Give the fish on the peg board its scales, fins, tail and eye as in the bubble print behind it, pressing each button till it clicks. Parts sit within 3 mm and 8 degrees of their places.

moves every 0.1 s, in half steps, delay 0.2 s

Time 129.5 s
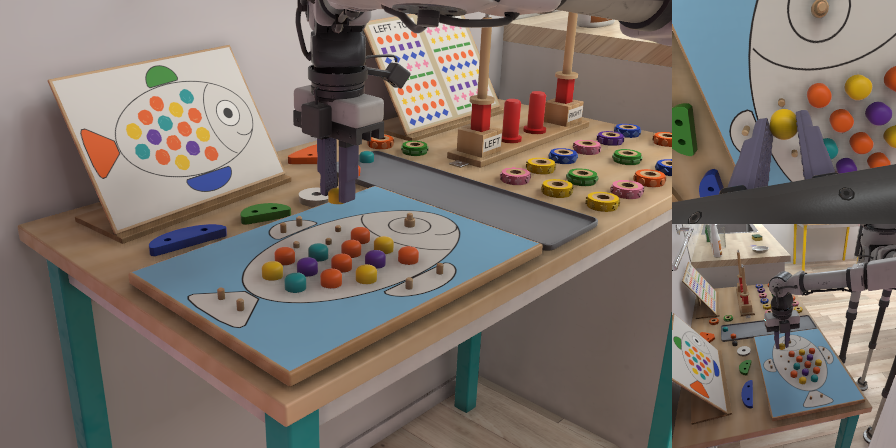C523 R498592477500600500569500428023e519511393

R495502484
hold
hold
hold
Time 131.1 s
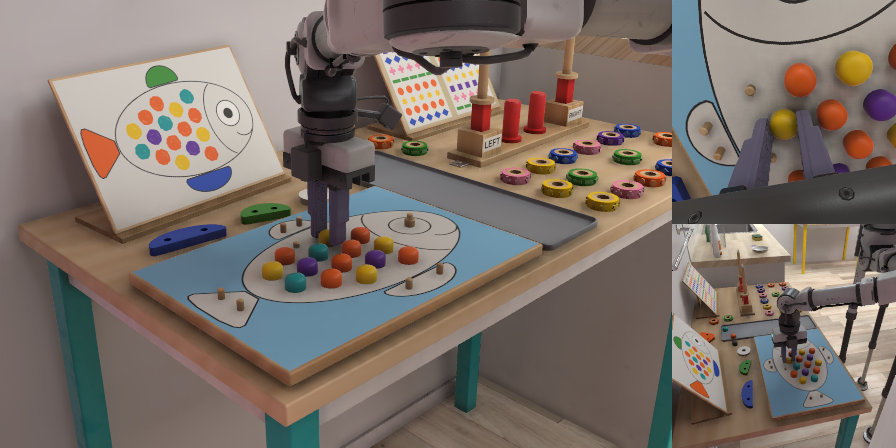C523 R496602473500600500569500428023e519517390

hold
hold
R500502500
hold
hold
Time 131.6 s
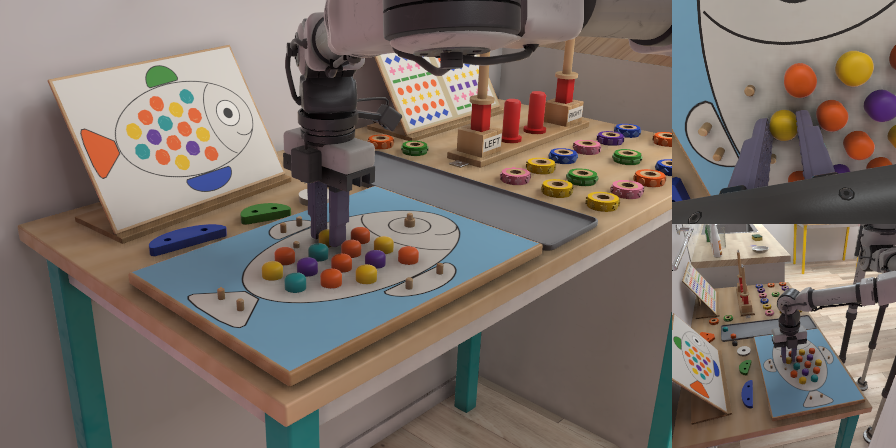C523 R496602473500600500569500428023e519517390

hold
R500500500
hold
hold
hold
R500500500500500500510
R500500500500500500508
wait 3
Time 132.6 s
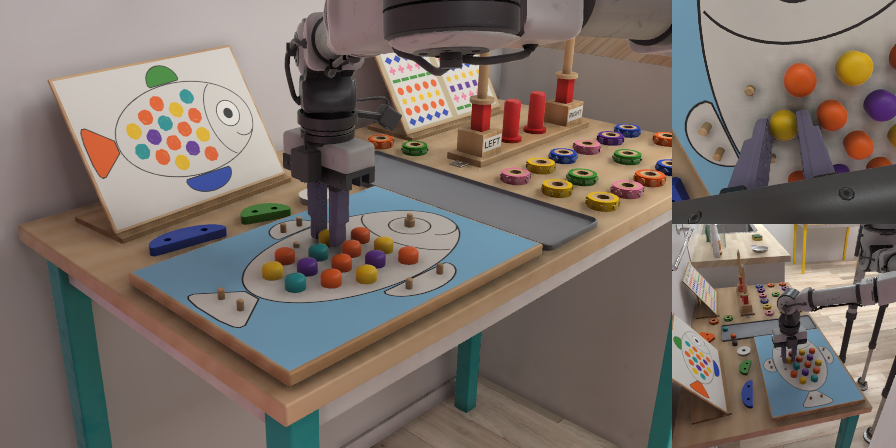C523 R496602473500600500569500428023e520517390

hold
hold
R500490500
R500476500
R491474511
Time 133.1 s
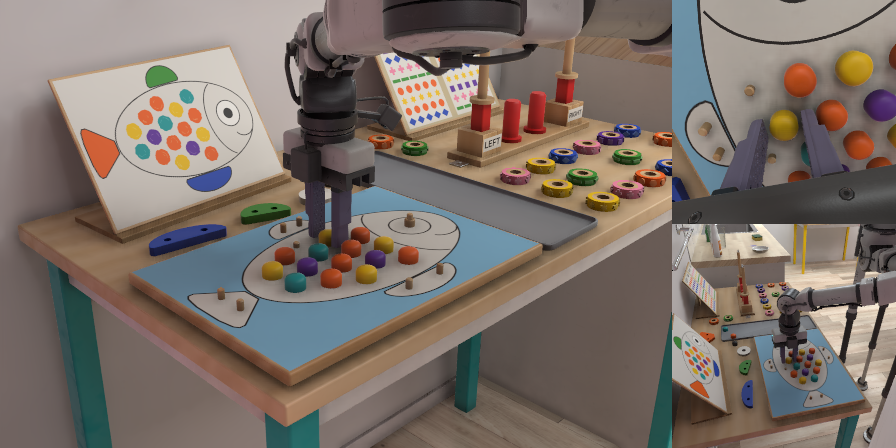C523 R496602473500600500569500428031e520517390

R478488524
R480504524
R491512511
R498512502
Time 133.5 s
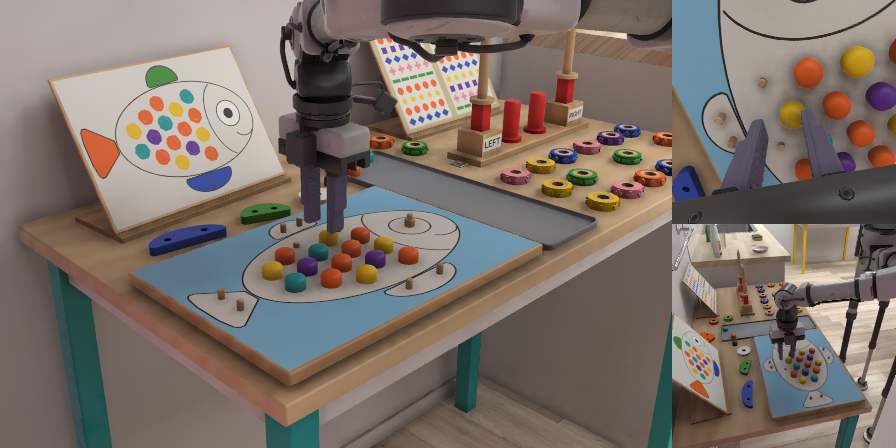C523 R493598476500600500569500428031e518516393

R500516498
R500522498
R500528498
R500530500
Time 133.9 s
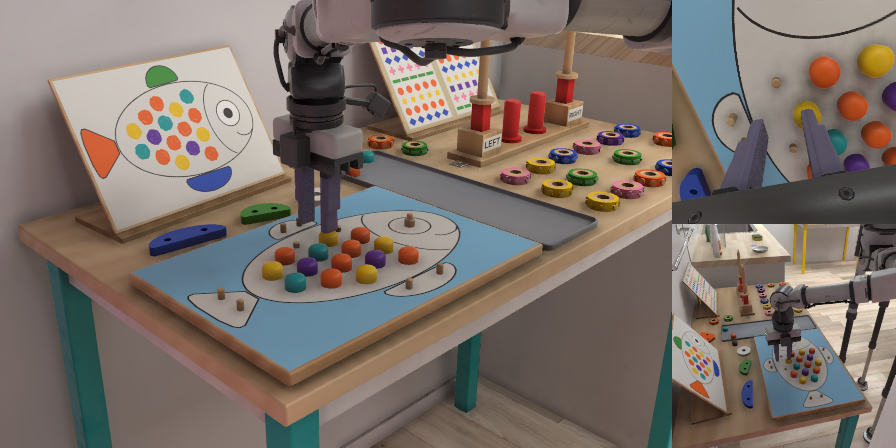C523 R493599476500600500569500428031e517517394

hold
hold
R498504498
R498482502
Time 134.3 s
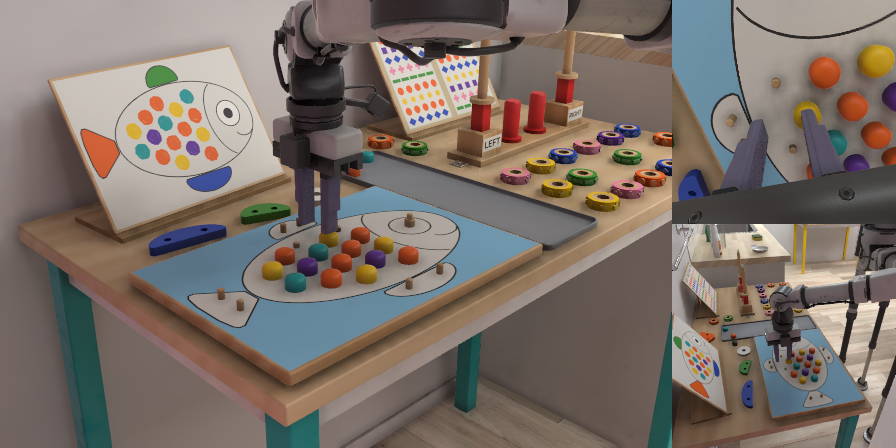C523 R493599477500600499569499428031e517517395

R504464524
R510460547
R514474575
R516486593
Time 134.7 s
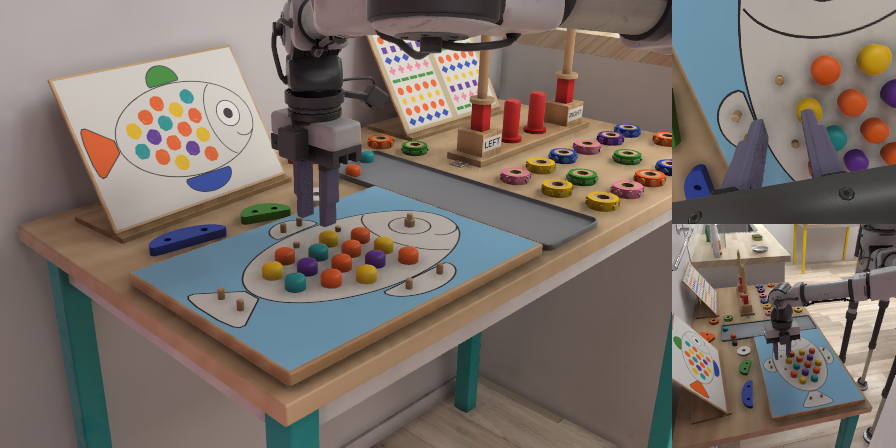C523 R493595480500600500569500428031e516514397

R519492605
R519498611
R519502613
R521502613
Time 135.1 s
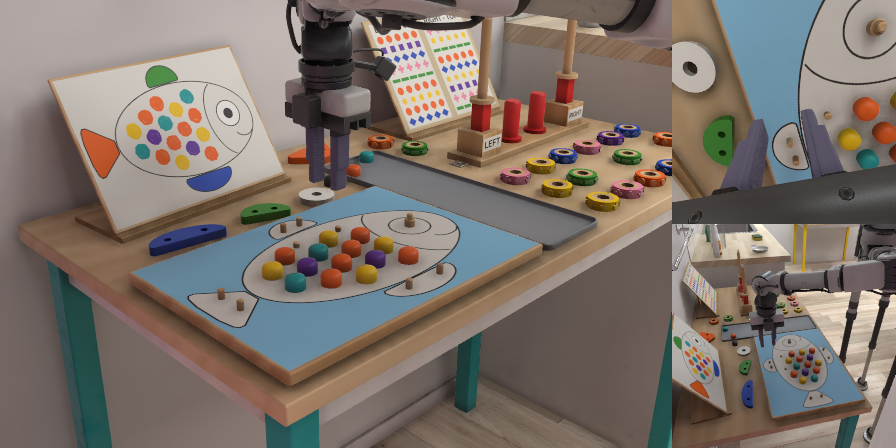C523 R497592500500600500569500428031e510514416

R521500613
R521500611
R518504601
R515510589
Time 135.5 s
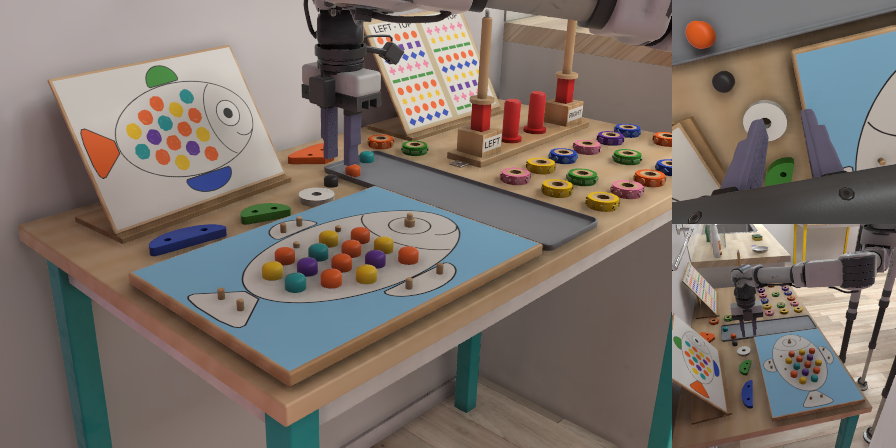C523 R501592525500600500569499428031e508517440

R512518569
R508522550
R504516526
hold
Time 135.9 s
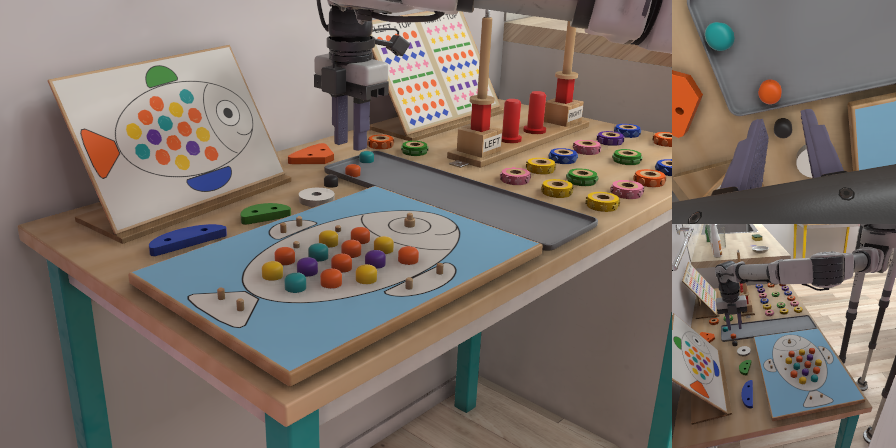C523 R504594542500600500569499428031e509521455

R500500500
hold
R500502500
R500520500
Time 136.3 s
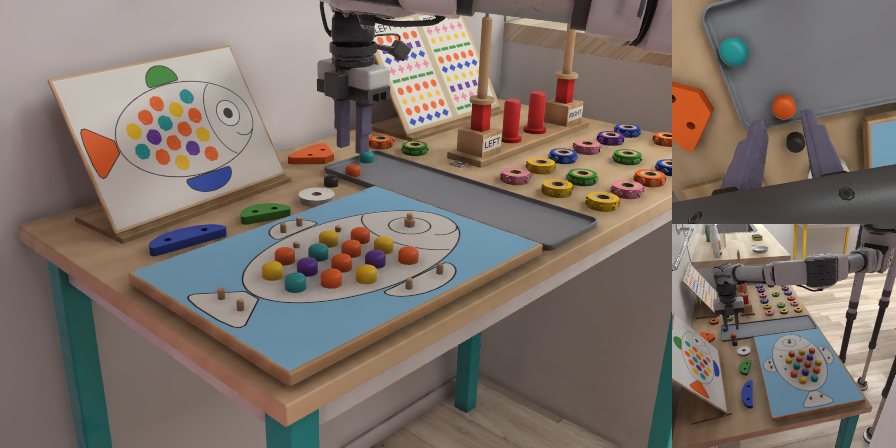C523 R504596544500600500569500428031e510521456

R500538500
R500540500
R500532498
R500522498
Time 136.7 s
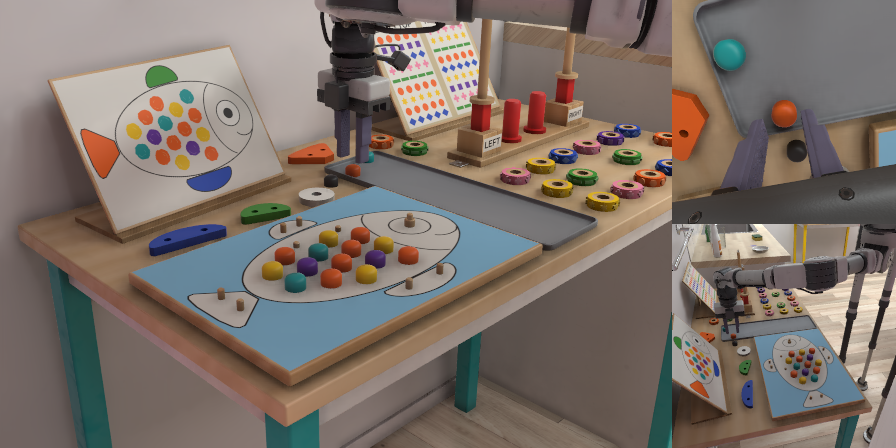C523 R504602544500600500569500428031e510524457

R500512500
R500506500
R500502500
hold
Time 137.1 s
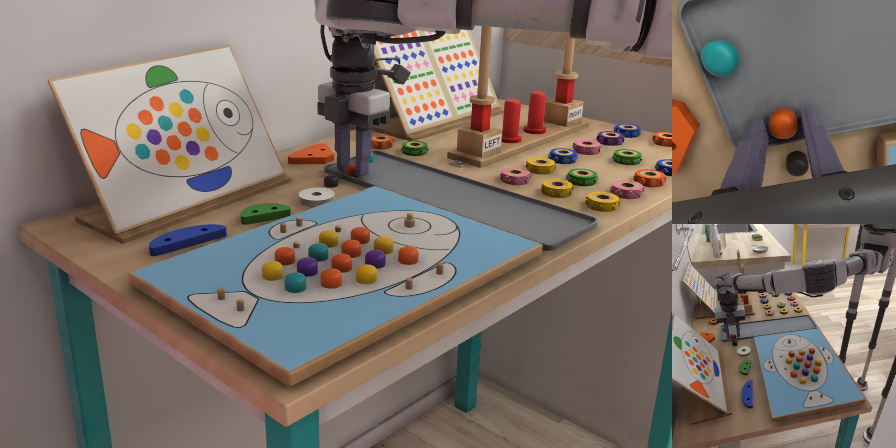C523 R504605544500600500569500428031e509526457

hold
R500500500500500500469
hold
hold
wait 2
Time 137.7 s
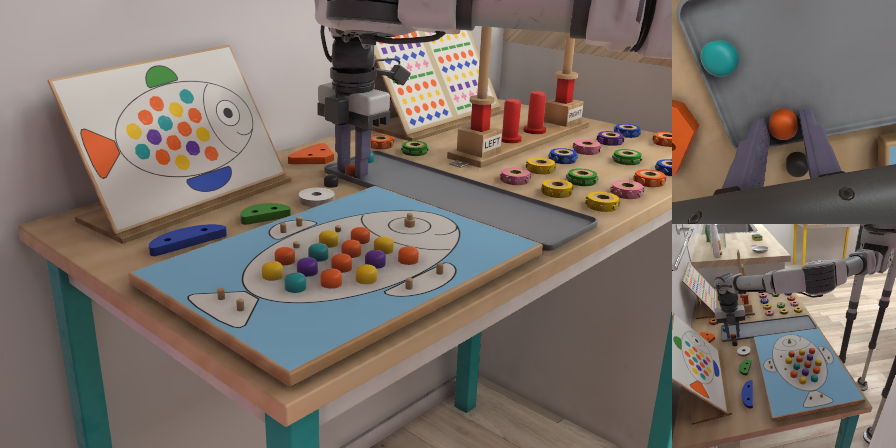C523 R504605544500600500569500428023e510526457

hold
R500488500
R500468500
R495454486
R489450463
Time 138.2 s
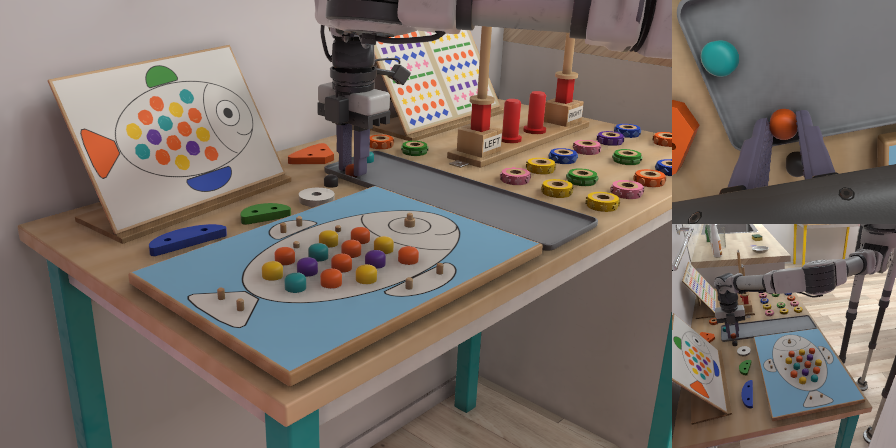C523 R504604544500600500569500428023e509524457

R485456433
R477464410
R473478392
R470490382
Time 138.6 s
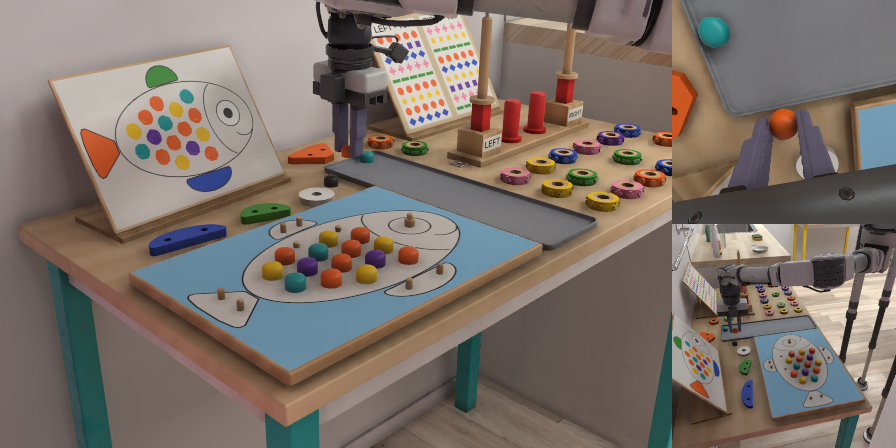C523 R502594534500600500569500428023e508518443

R470496378
R470498378
R470500378
R468500378
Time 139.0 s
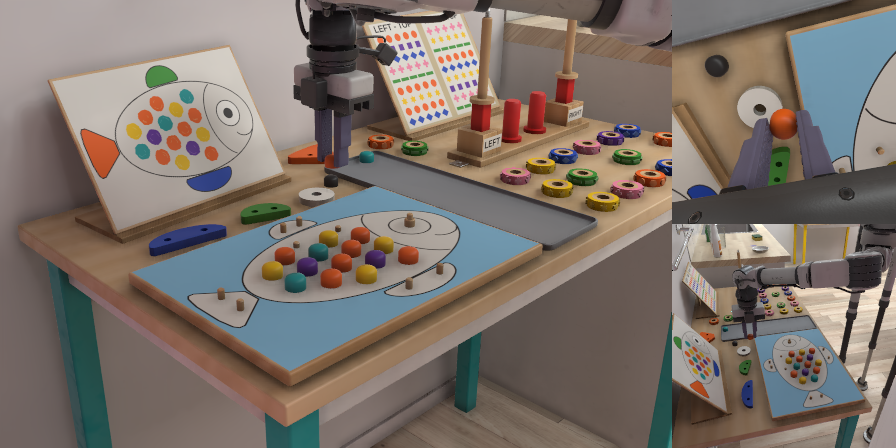C523 R496591508500600501569501428023e510514418

R471500384
R473502394
R477504414
R483506435
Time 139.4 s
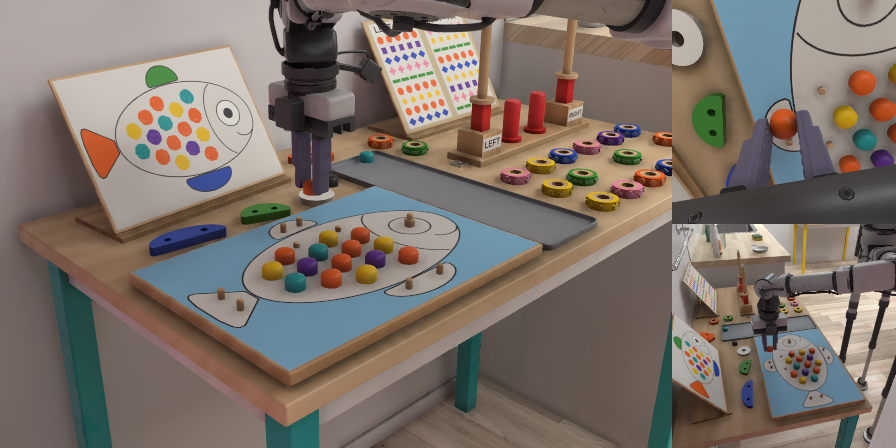C523 R489591483500600501569501428023e517513397

R489506459
R496504480
hold
hold
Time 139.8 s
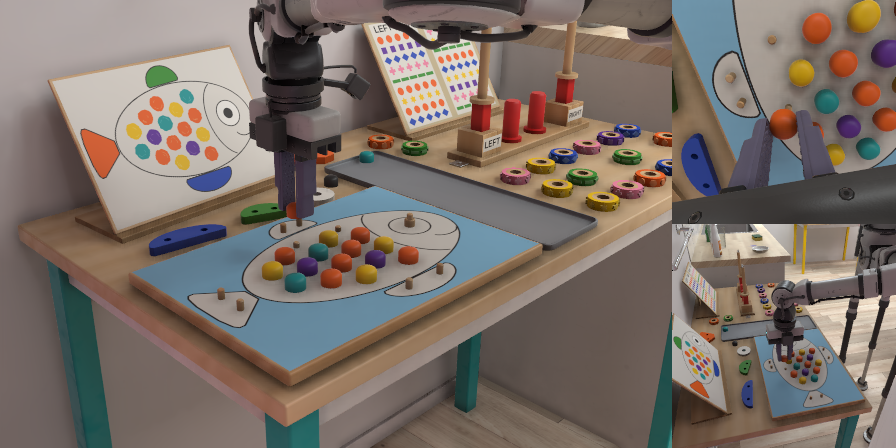C523 R486592470500600500569500428023e521513390

hold
R500518500
R500536500
R500538500
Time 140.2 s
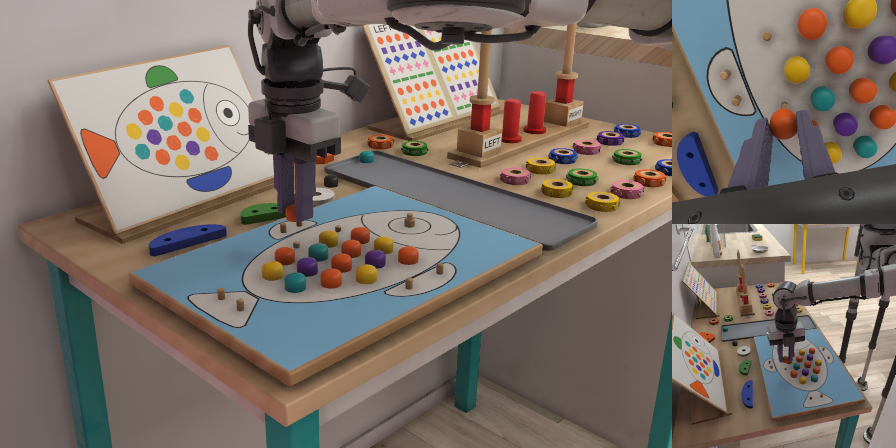C523 R486594470500600500569500428023e520514390

R500528500
R500520500
R500514500
R500510500
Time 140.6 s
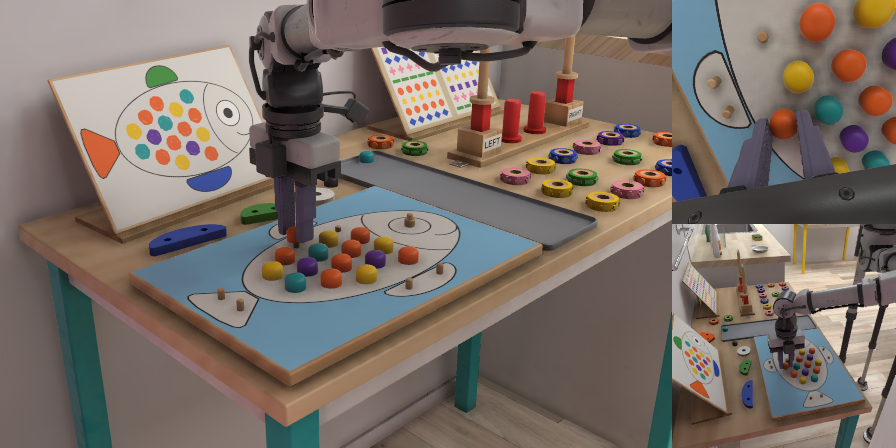C523 R486601470500600500569500428023e519517390

R500508500
R500506500
hold
hold
R500500500
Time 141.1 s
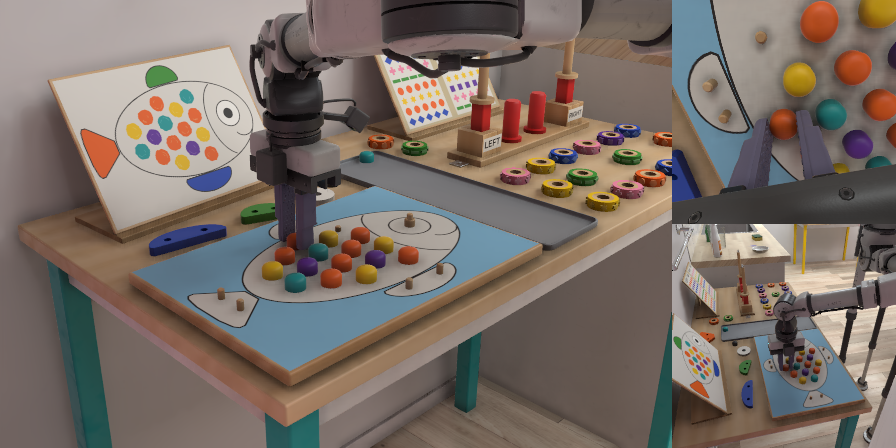C523 R486602470500600500569500428023e519518390

hold
hold
hold
R500502500500500500510
R500502500500500500508
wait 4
R500494500
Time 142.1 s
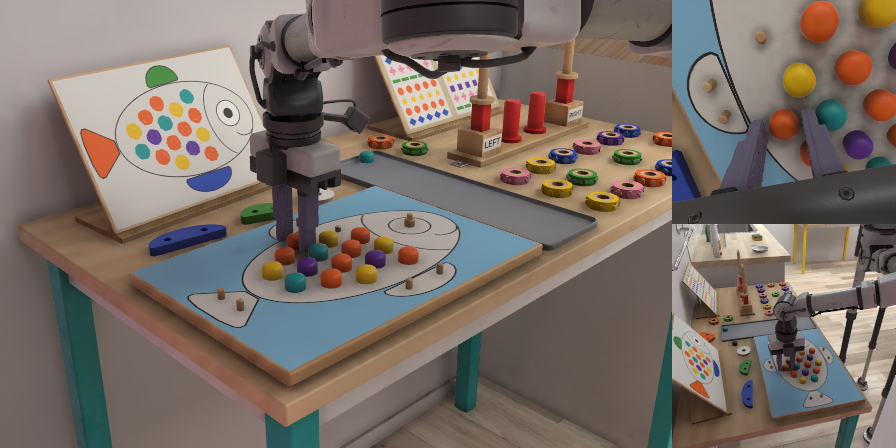C523 R486602470500600500569500428031e519518390

R500480500
R495474506
R484484519
R478498526
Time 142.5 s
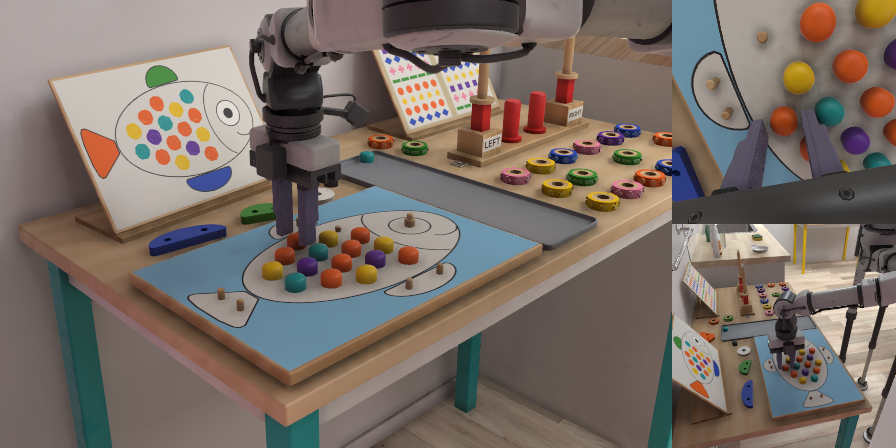C523 R486599470500600500569500428031e519516390

R485508515
R496514504
R500516500
R500522500
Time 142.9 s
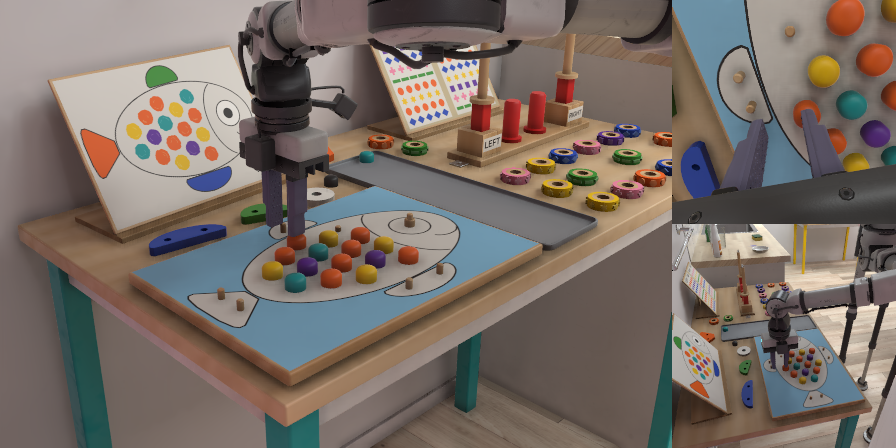C523 R483599474500600500569500428031e517517394

R500528500
R502532500
hold
hold
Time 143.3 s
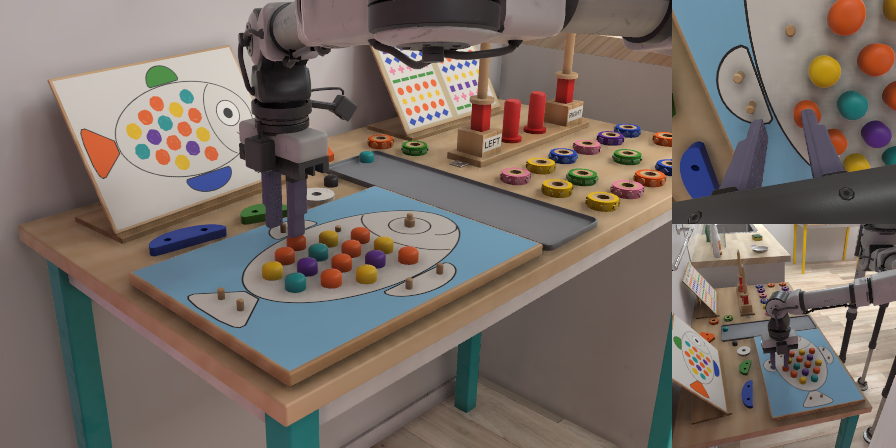C523 R483599474500600499569500428031e517518395

R500506500
R502482504
R508466525
R516460551
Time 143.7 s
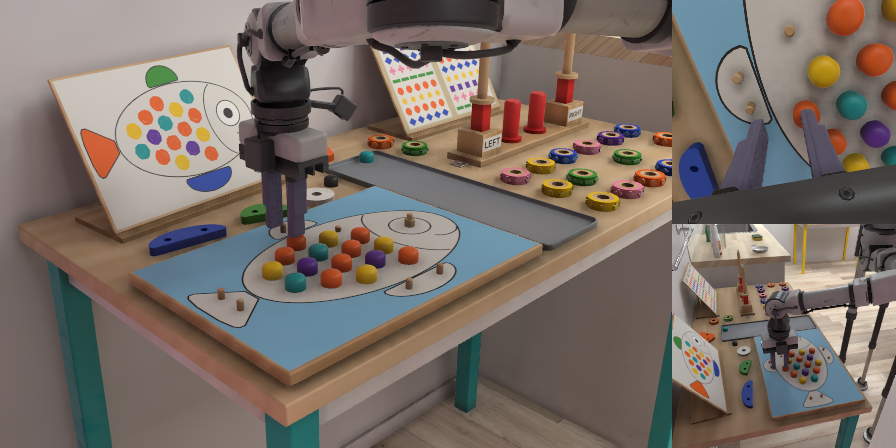C523 R483598474501600499569499428031e517517395

R527474580
R532486600
R535494614
R538498619
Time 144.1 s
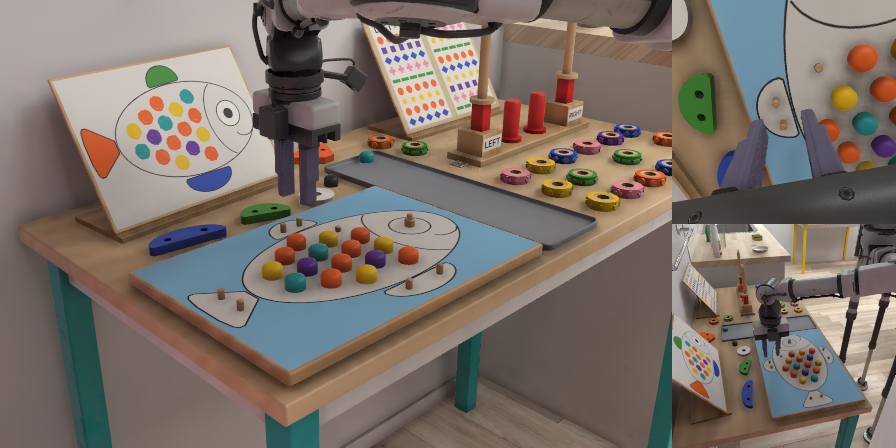C523 R488592490500600500569500428031e513514406

R540500623
R540500623
R540500621
R540502621
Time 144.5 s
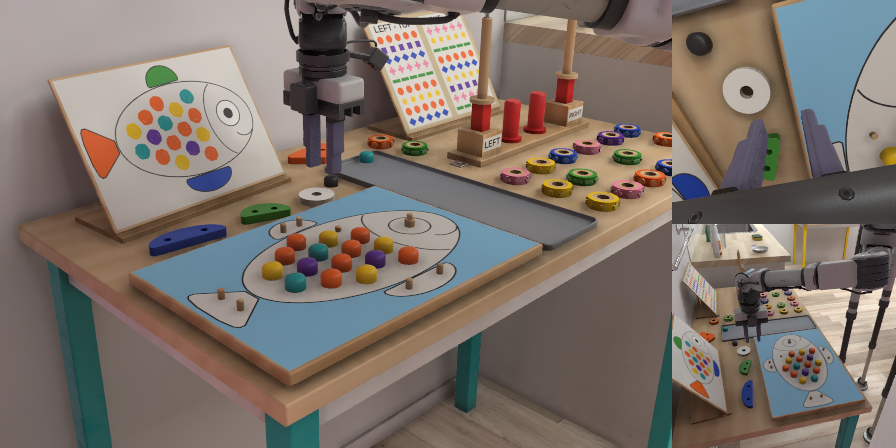C523 R496592516500600500569500428031e508516429

R538502623
R538502621
R535504610
R530508596
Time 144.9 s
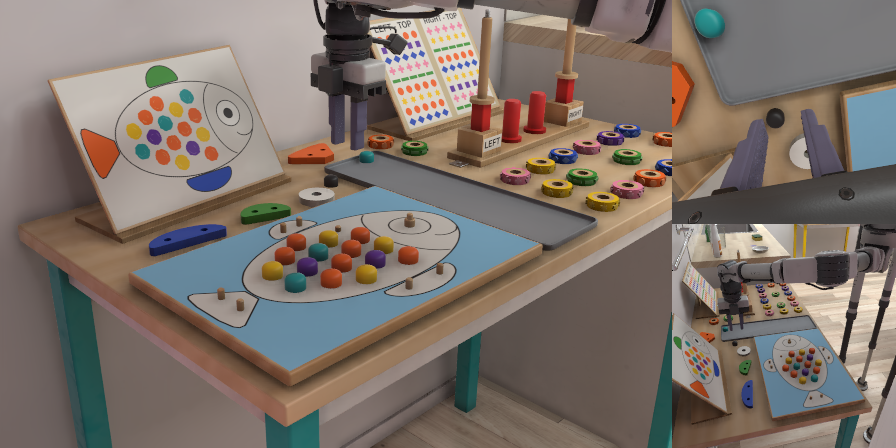C523 R504592543500600500569499428031e510518455

R522516576
R516522555
R508516529
hold
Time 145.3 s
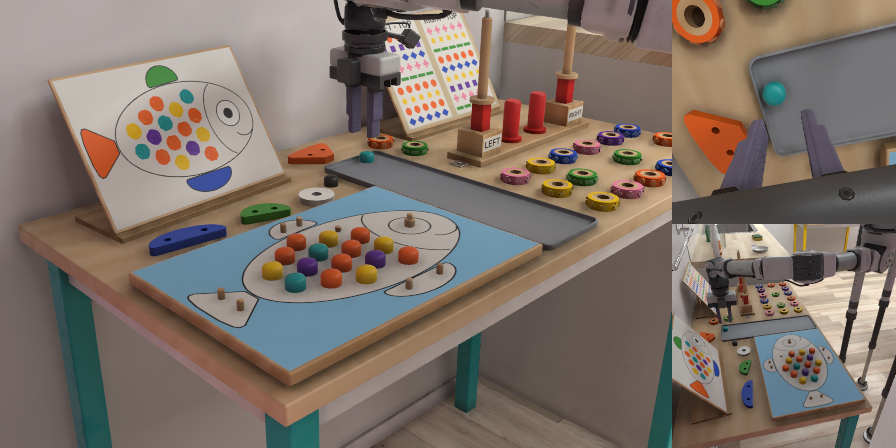C523 R510595560500600499569499428031e515522471

hold
hold
R500518500
R502536500
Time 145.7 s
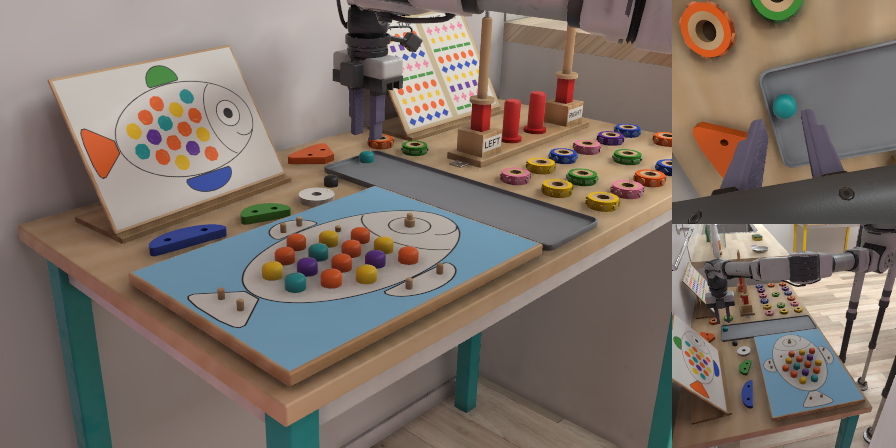C523 R510596561500600500569500428031e515523472

R502540498
R500532498
R500522500
R500514500
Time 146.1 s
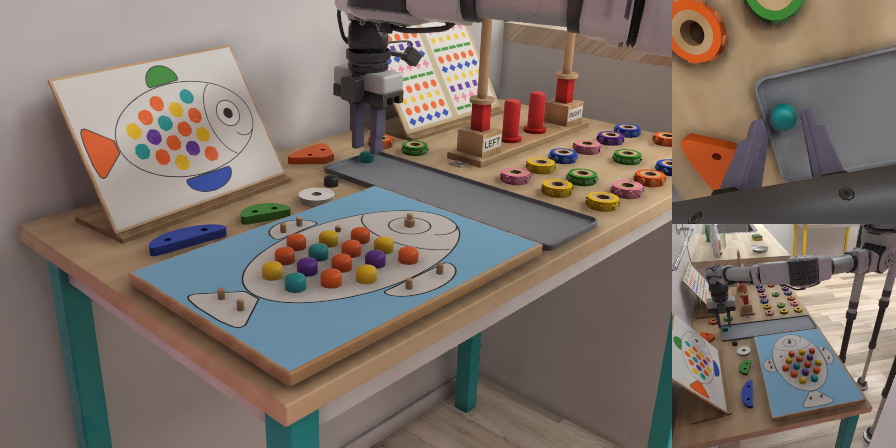C523 R510603561500600500569500428031e515527473

hold
hold
R500500500500500500469
hold
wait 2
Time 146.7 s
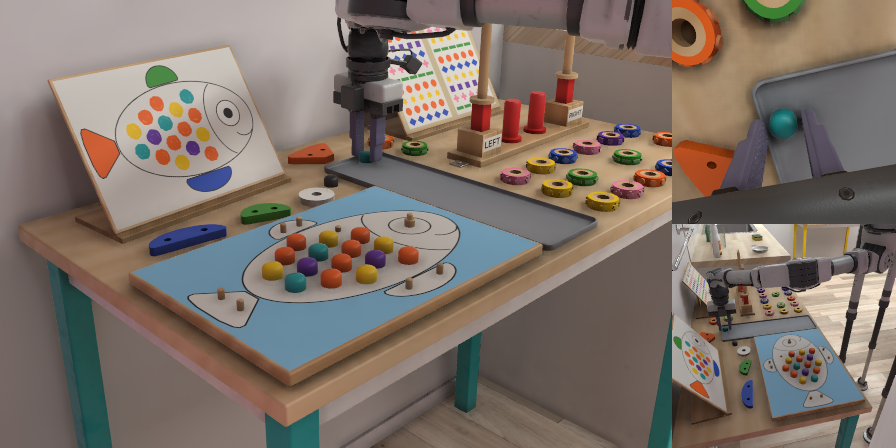C523 R510605561500600500569500428031e515528473

hold
hold
R500496500
R500480500
R500460496
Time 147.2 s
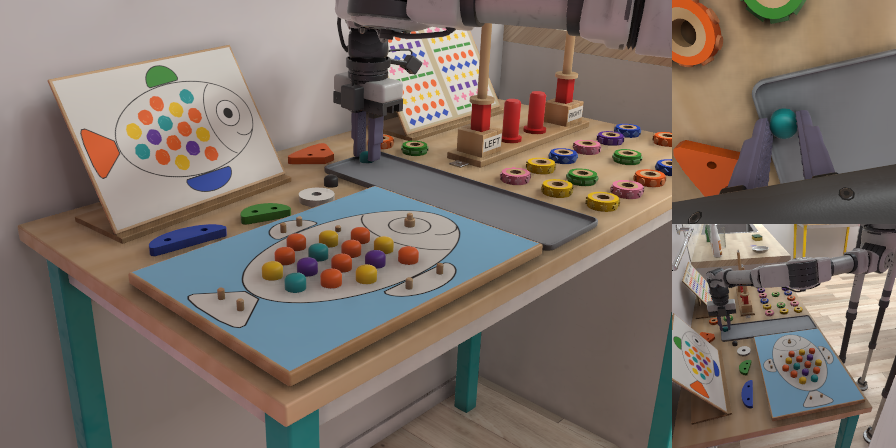C523 R510605561500600500569500428023e515527473

R496450476
R492454452
R488464429
R487472411
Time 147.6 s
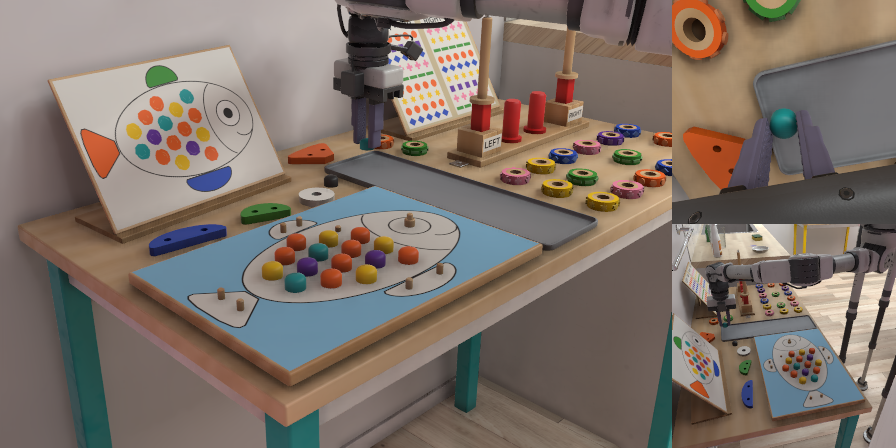C523 R510596558500600500569500428023e513522467

R486484397
R485494391
R483500389
R483500389
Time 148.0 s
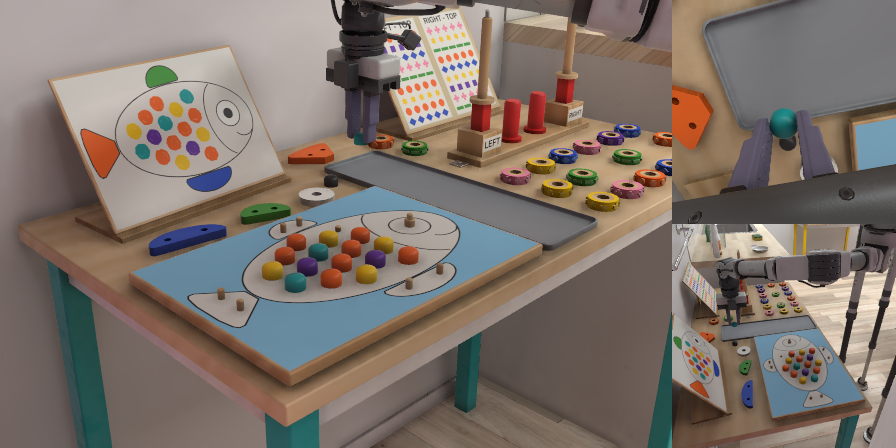C523 R507591538500600500569501428023e508516446

R483500389
R485500389
R485500391
R483500393
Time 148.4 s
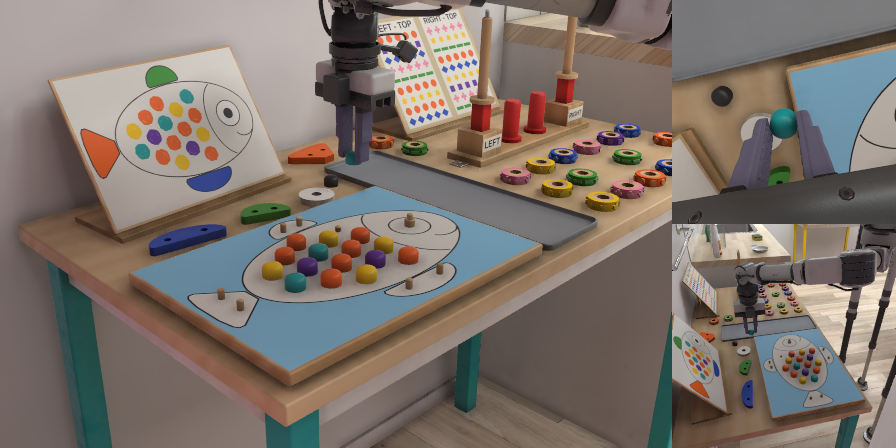C523 R504591514500600500569501428023e509514423

R484500399
R487502411
R491504433
R492504452
